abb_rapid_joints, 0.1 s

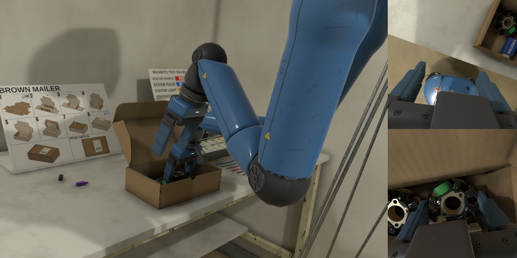R joints -4 13 76 -9 -71 18, 588 -217 32, 32 -13 -94, -23 -97 5, 83. L joints -32 3 124 -13 -110 24, 439 48 221, 34 4 -94, -1 -100 -5, 90. Torso joints 765. Base. Camera -35 731 467, 51 -83 -23, -84 -54 9
T_ROB_R: MoveAbsJ [-3.5,13.4,75.5,-9.0,-70.7,18.0], vmax, fine, tool0;
T_ROB_R: g_MoveTo 82.8;
T_ROB_L: MoveAbsJ [-32.1,3.2,123.8,-13.5,-110.5,24.2], vmax, fine, tool0;
T_ROB_L: g_MoveTo 89.8;
Set_torso [765.2];
Set_base [0.0,0.0,0.0];

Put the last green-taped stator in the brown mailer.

T_ROB_R: MoveAbsJ [-3.6,13.4,74.2,-9.1,-69.4,18.2], vmax, fine, tool0;
T_ROB_R: g_MoveTo 72.9;
Set_base [-0.1,0.2,0.0];
